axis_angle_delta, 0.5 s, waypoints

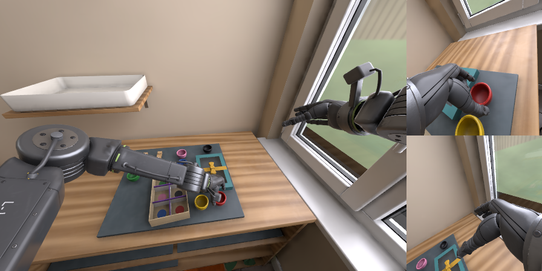R 427 -290 385, 64 49 -59, 61 -79 0, 81, tips 13 -10 103, 18 89 104, 3 90 105, -11 90 102, -24 88 86. L 425 -113 59, -15 -16 -97, -74 67 1, 44, tips 13 0 104, 13 -77 107, 5 -36 63, -9 -34 55, -18 -33 50. Base. Camera 140 -13 553, 81 -11 -58, -13 -99 0

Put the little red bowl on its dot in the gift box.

right rotation: -0.37 -0.93 -0.02 0.1
left position: 0.0 0.1 -1.6; rotation: -0.03 -0.99 0.12 0.1; gripper: 3.9; thumb: 0.0 -0.3 0.1; index: 0.0 -0.1 -0.1; middle: 0.0 0.0 -0.1; ring: 0.1 0.0 0.0; little: 0.0 0.0 0.1
